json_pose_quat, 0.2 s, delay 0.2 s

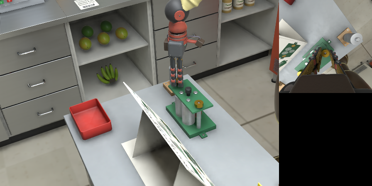R 592 -202 145, 1 0 -100, -70 -72 0, 29. Base. Camera 1193 795 968, -32 -73 -60, -88 46 -9
{"arm": {"position": [0.592, -0.202, 0.145], "rotation": [0.000, -0.926, 0.377, -0.004], "gripper": 0.029}, "base": [0.000, 0.000, 0.000]}

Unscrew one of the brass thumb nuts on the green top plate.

{"arm": {"position": [0.591, -0.201, 0.145], "rotation": [-0.001, -1.000, -0.030, -0.001], "gripper": 0.020}}
